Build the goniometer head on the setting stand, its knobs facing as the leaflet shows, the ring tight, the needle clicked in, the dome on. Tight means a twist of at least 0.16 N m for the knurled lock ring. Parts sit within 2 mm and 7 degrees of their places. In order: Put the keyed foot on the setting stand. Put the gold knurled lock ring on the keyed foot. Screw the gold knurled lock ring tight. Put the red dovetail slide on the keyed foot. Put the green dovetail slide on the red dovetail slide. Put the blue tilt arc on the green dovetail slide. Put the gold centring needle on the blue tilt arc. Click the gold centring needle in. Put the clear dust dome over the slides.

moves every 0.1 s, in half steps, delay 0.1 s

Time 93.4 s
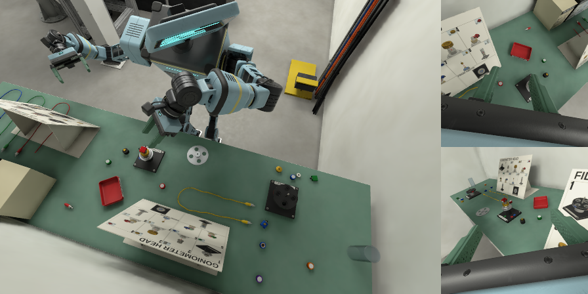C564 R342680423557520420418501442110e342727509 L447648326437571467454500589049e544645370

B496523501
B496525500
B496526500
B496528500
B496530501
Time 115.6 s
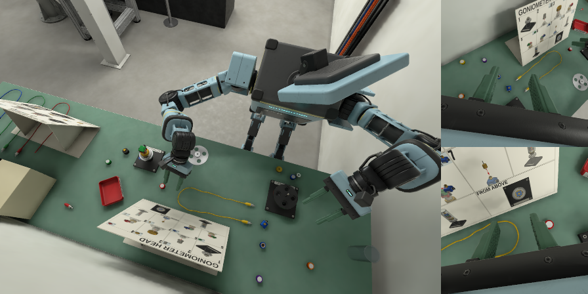C564 R458712304470579446412500548049e449702398 L567648270438571467453500589049e663645315

R592520456507506497500
R594520455507506497500
R592520454507504495500
R593524454507502495500e546496427
R593524452506500498500e546486432
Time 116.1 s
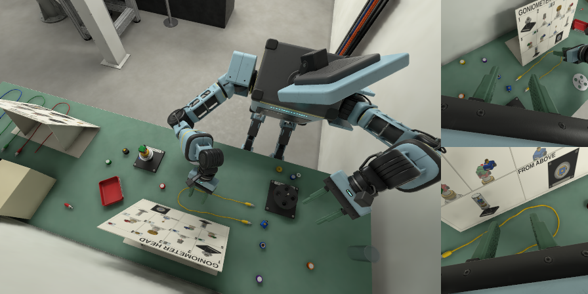C564 R483718292471583453415500552049e462705376 L567648270438571467453500589049e663645315

R591524453504500499500e552490436
R593524452505500496500e553484440
R592524454505500496500e560484439
R593522458503502497500
R597520463503504497500e571490446
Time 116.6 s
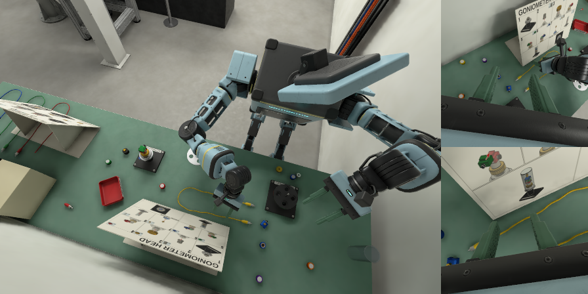C564 R506724280473586457415500553049e474702362 L567648270438571467453500589049e663644315

R599516468505506496500e573478447
R602512476505510496500e577478451
R605510483505512496500e583472454
R604504490505516496500e586474461
R601502498505518496500
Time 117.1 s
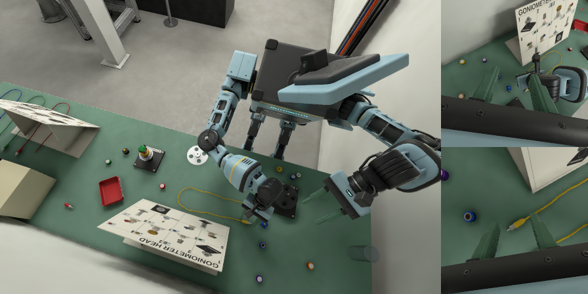C564 R536728273472589464422500562049e500695346 L567648270438571467454500589049e663645315

R598512502503518497500
R591524500503518497500e587486480
R561538497504514499500e563492490
R528540495502508499500
R509530496
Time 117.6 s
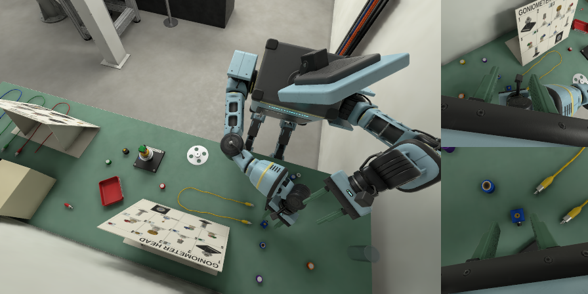C564 R555734272469590471431499572049e518694342 L567648270437571467453500589049e663645315

R501510497499500498500
R500500500
hold
hold
hold
R486498497
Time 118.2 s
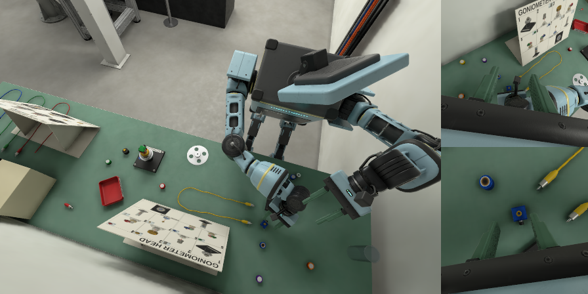C564 R556736272469591471431500573049e520695342 L567648270437571467454500589049e663645315

R474498495
R480498497
hold
hold
hold
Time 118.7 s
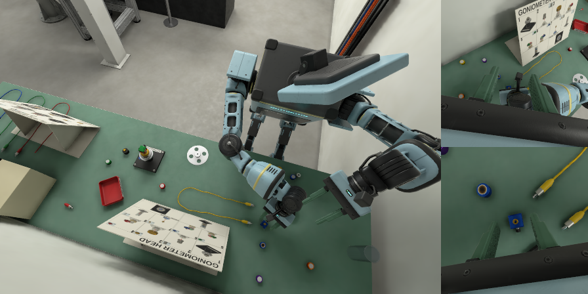C564 R552736271469591471431500572049e517695343 L567648270437571467454500589049e663645315

R499520496
R493540494
R493544494
R495532493
R497518497
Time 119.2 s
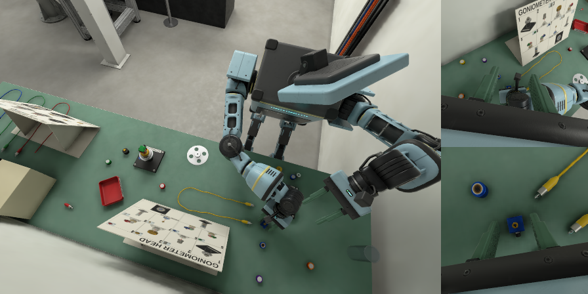C564 R551743270469591471431500573049e517699343 L567648270437571467454500589049e663645315

hold
R500500500
R500500500500500500464
hold
R500500500
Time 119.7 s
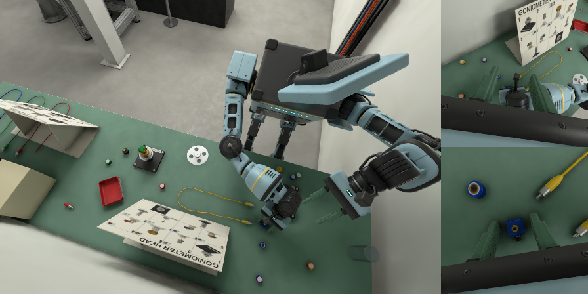C564 R551745270469591471431500573037e517699343 L567648270437571467454500589049e663645315

hold
hold
hold
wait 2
R501468502
R498436505500496500500
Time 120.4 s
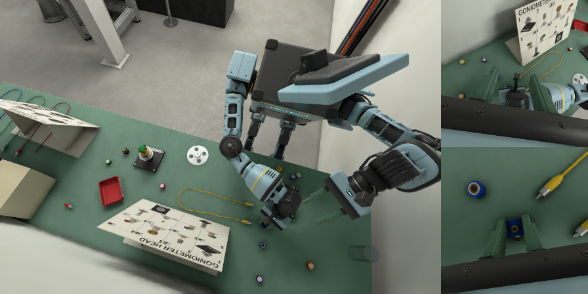C564 R551744270469591471431500573025e517699343 L567648270437571467454500589049e663645315

R489430520500482500500
R479444539500470500500
R474456547500464500500
R475466549500462500500
R476470548502462499500
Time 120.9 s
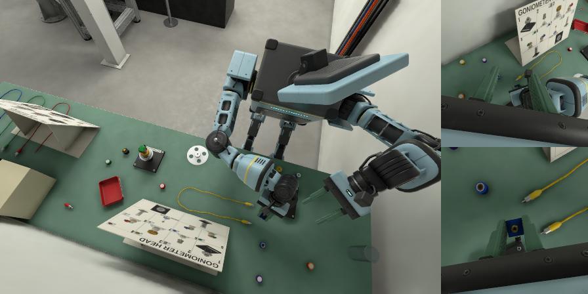C564 R546728278477590464416500555025e504694345 L567648270437571467454500589049e663645315

R476472548502462499500
R476472548501464502500
R477472550501462502500
R477470550502462499500
R477472550502462499500
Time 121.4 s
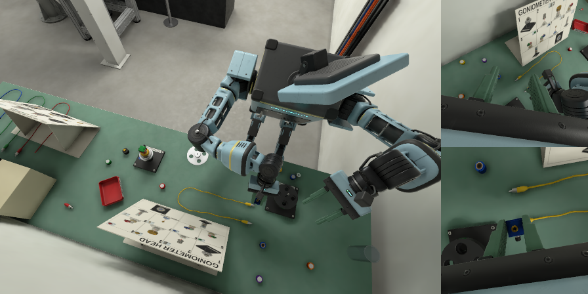C564 R540719293492590458402500518025e482692354 L567648270437571467454500589049e663645315

R477472550500462500500
R477472550500464500500
R477470550502464499500
R477472550502462499500
R477472550500462500500
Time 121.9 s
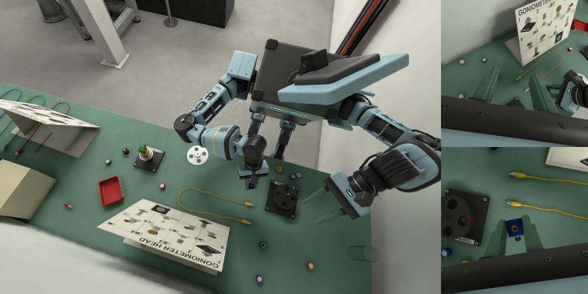C564 R533711308507591458402500482025e468690365 L567648270437571467454500589049e663645315

R477472550500464500500
R477470550500462500500
R475470551500462500500
R478472552502464499500
R478472552502464499500
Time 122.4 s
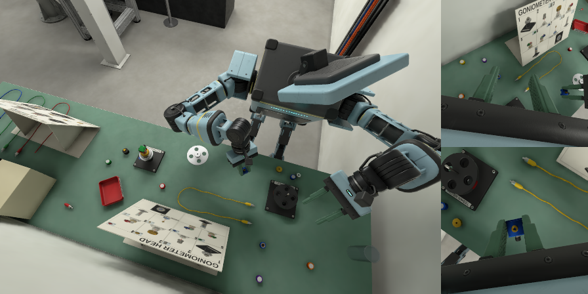C564 R527703322521590463414500449025e457689377 L567648270437571467454500589049e663645315

R477472550500464500500
R478474548500466500500
R485482536501472502500
R488488524503482501500
R494492513502492499500
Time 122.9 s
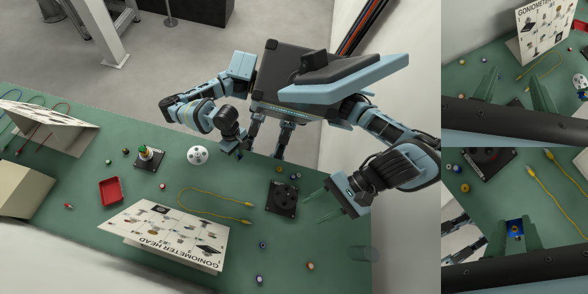C564 R523698333530591470430499428025e452688385 L567648270437571467454500589049e663645315

hold
hold
R499502498500500500500
hold
hold
hold
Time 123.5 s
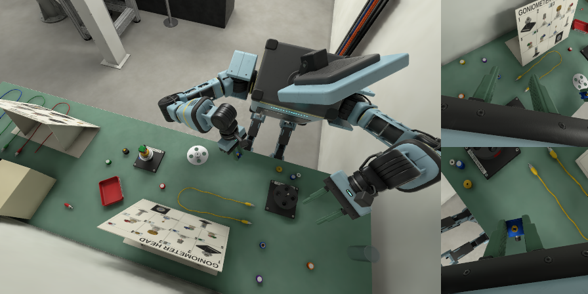C564 R522697333531591471432500427025e452688386 L567648270437571467454500589049e663645315

B500498500
B500495499
B500491498
B501487497
B501484497
B502481497
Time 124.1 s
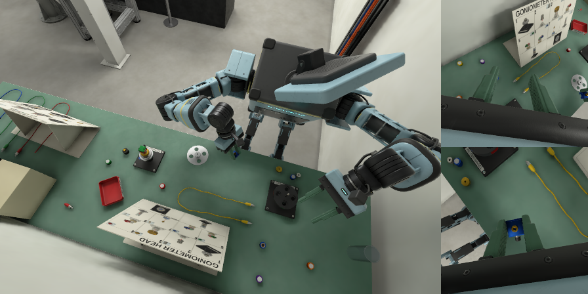C564 R517697335531591471431500427025e446688389 L562648271437571468454500589049e657645316

B502477496
B502474495
B502472494
B502470494
B502468494
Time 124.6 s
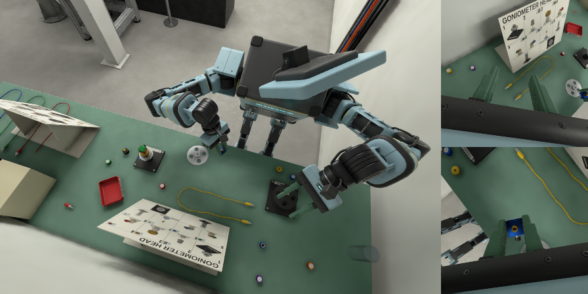C564 R502697339530591470430500428025e431688395 L545648275437571469456500590049e641645318

B502466494
B502464493
B502463492
B503462492
B503462493
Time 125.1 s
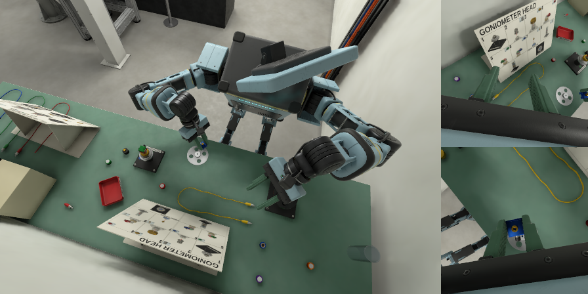C564 R481697347529591470428500430025e411688404 L522648281436571470458500591049e619645321

B503461493
B502462493
B502463493
B502464493
B503465493
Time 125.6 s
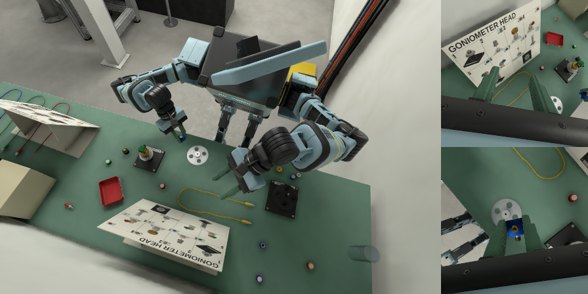C564 R459697355529591469426500432025e391688414 L498648288435571472461500592049e596645326

B503467493
B502469494
B502471495
B502474495
B501477495
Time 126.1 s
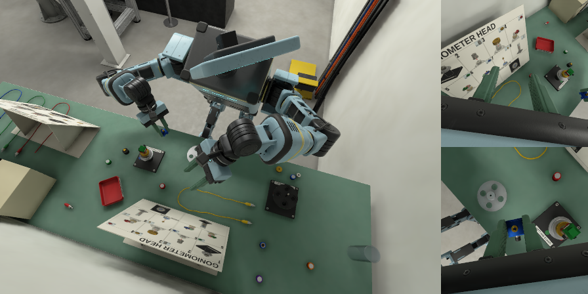C564 R440697362528591468425500434025e374688422 L478648294435571474463500593049e577645329

B501480496
B501483497
B501486498
B501490498
B501494498
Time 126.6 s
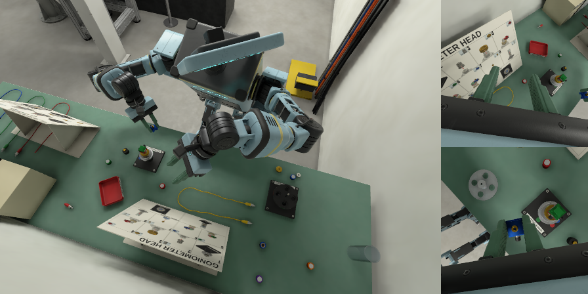C564 R431697366528591468424500435025e367688426 L468648298434571474464500593049e569645331

hold
hold
hold
hold
hold
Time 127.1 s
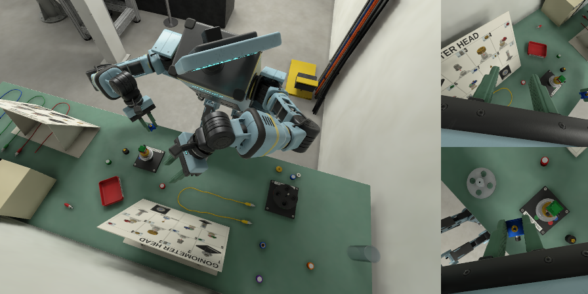C564 R429697366527591468424500435025e365688427 L466648298434571475464500593049e567645332

R486500493500490500500
R472502485500482500500
R459502480500474500500
R452502476500470500500
R451504475500468500500
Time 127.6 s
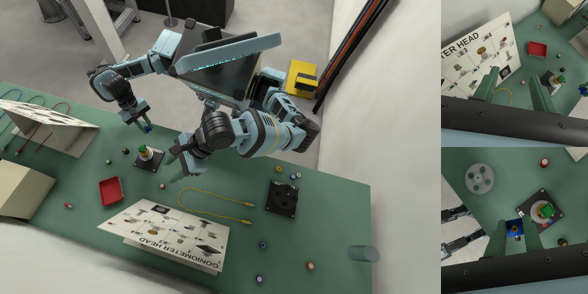C564 R422697363532591473435500424025e365690428 L466648298434571475464500593049e567645332

R451504475500468500500
R451502475498468501500
R452506476498470501500
R465524477498472501500
R481540480501478502500
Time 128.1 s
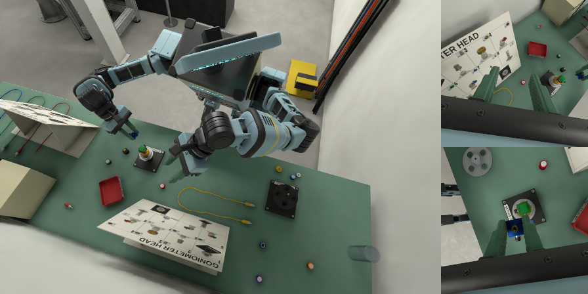C564 R409699356539590483460500408025e366692426 L466648298434571475464500593049e567645332

R494542485501486502500
R503534492
R507522497
R504512499
hold
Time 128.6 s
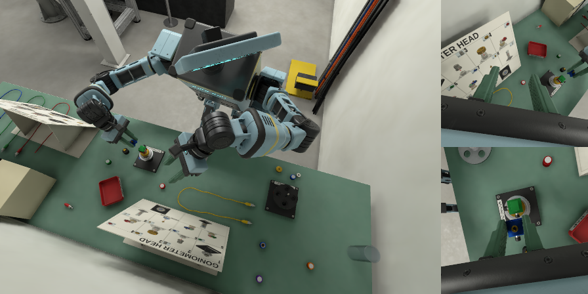C564 R408708353540591486468500405025e367695425 L466648298434571475464500593049e567645332

R502502499
hold
hold
hold
R500502500
R501506497
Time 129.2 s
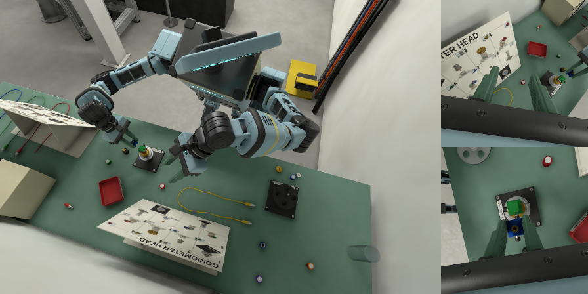C564 R409708353540591486468500405025e367695425 L466648298434571475464500593049e567645332

R503508497
R503510497
R503510497
R503510497
R503508497
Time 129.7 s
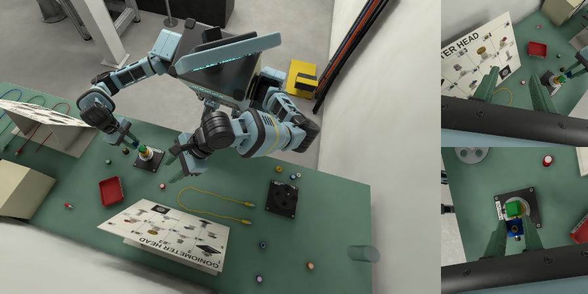C564 R409711352540591486468500405025e367697424 L466648298434571475464500593049e567645332

R504508499
R504508499
R504508499
R506506498
R506502498
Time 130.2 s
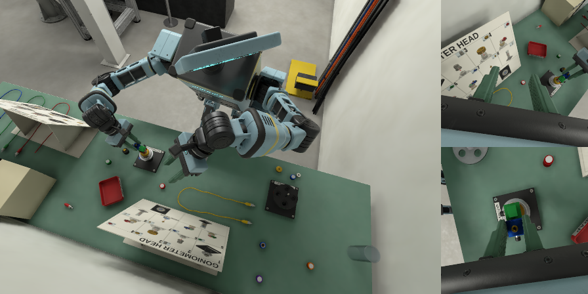C564 R410713352540591486468500405025e368698424 L466648298434571475464500593049e567645332

R506502500
R508502499
R509502496
R502500499500500500500
hold
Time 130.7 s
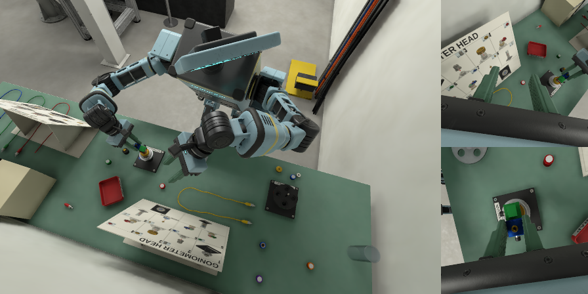C564 R410713352539591487468500405025e368698424 L466648298434571475464500593049e567645332

R502500499499500498500
hold
hold
hold
R498496501
R494492502
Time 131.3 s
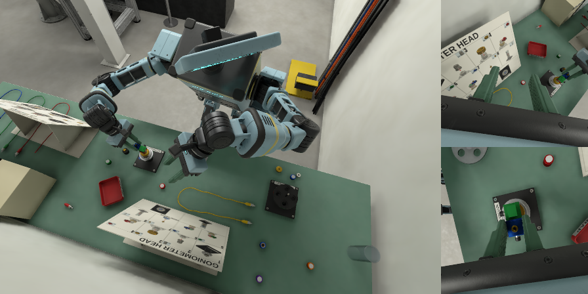C564 R410713352539591486468500405025e368698424 L466648298434571475464500593049e567645332

R494492502
hold
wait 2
R502502499
R504504499
R506506498
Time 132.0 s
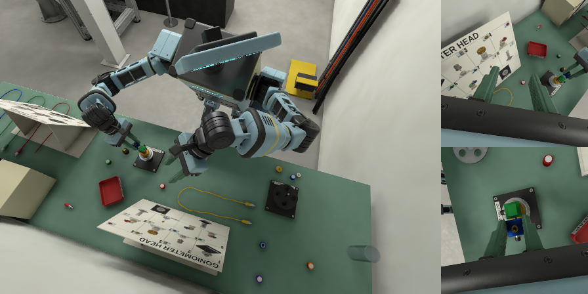C564 R410712352539591486468500405025e367697424 L466648298434571475464500593049e567645332

R506506498
R506506498
R506506498
R506506498
R498500501
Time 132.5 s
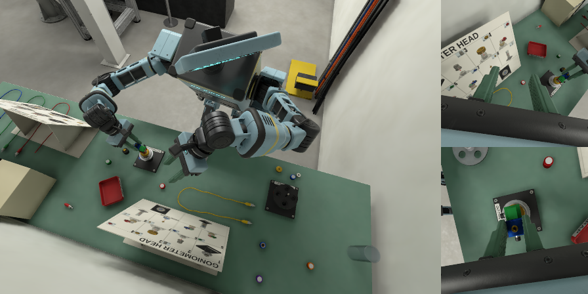C564 R411712352540591486468500405025e368698424 L466648298434571475464500593049e567645332

hold
hold
hold
hold
hold
R496496500
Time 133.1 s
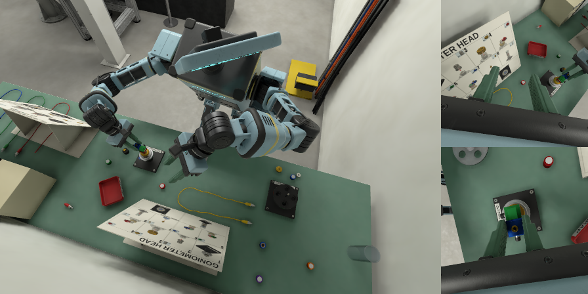C564 R411712352540591486468500405025e368698424 L466648298434571475464500593049e567645332

R494492500
R494492502
hold
hold
hold
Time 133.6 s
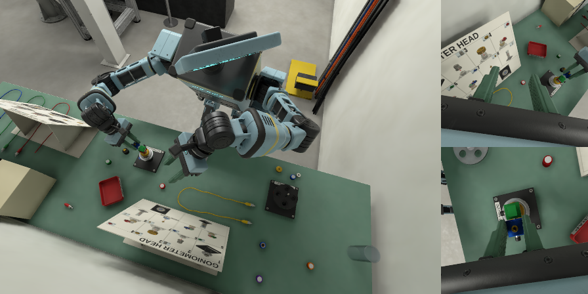C564 R410711352539591486468500405025e368697424 L466648298434571475464500593049e567645332

R502502499
R504506499
R506508498500498500500
R506506498
R504504499
R504504500
